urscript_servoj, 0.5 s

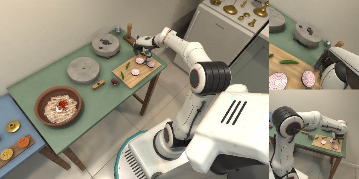R joints 26 5 115 25 38 -66, 588 -157 40, -1 0 -100, 100 9 -1, 41, tips 22 23 173, 21 108 168, 9 61 106, -14 57 94, -31 55 85. Torso joints 375. Base. Camera 8 381 886, 39 -37 -84, -55 -83 11
servoj([0.4471, 0.0835, 2.0100, 0.4309, 0.6655, -1.1448])
rq_move(179)
set_thumb([0.022, 0.023, 0.173])
set_index([0.021, 0.108, 0.168])
set_middle([0.009, 0.061, 0.106])
set_ring([-0.014, 0.057, 0.094])
set_little([-0.031, 0.055, 0.085])
set_torso([0.375])
set_base([0.000, 0.000, 0.0000])

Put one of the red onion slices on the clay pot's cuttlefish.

servoj([0.4412, 0.1253, 2.0523, 0.5401, 0.5808, -1.2174])
rq_move(195)
set_thumb([0.022, 0.029, 0.161])
set_index([0.023, 0.100, 0.156])
set_middle([0.009, 0.062, 0.106])
set_ring([-0.015, 0.057, 0.094])
set_little([-0.030, 0.055, 0.084])
